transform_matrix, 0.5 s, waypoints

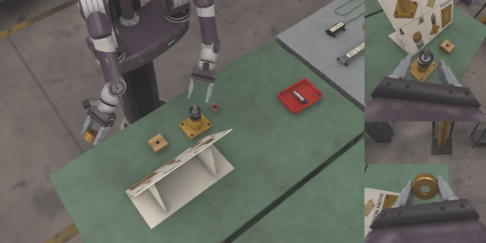R 335 -469 241, 9 -73 -67, -99 -13 1, 58. L 430 -18 165, 40 -67 -62, -86 -50 -1, 66. Base. Camera 1102 -610 1379, -44 32 -84, 65 76 -5
right matrix: 0.093 -0.991 0.095 0.335 -0.666 -0.133 -0.734 -0.469 0.740 0.005 -0.673 0.241; gripper: 0.058
left matrix: 0.309 -0.864 0.398 0.430 -0.541 -0.504 -0.673 -0.018 0.782 -0.008 -0.623 0.165; gripper: 0.066
base: 0.000 0.000 0.000

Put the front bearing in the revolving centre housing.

right matrix: 0.094 -0.991 0.095 0.335 -0.665 -0.133 -0.734 -0.468 0.741 0.006 -0.672 0.242; gripper: 0.048
left matrix: 0.431 -0.747 0.505 0.438 -0.494 -0.664 -0.561 0.071 0.755 -0.007 -0.655 0.112
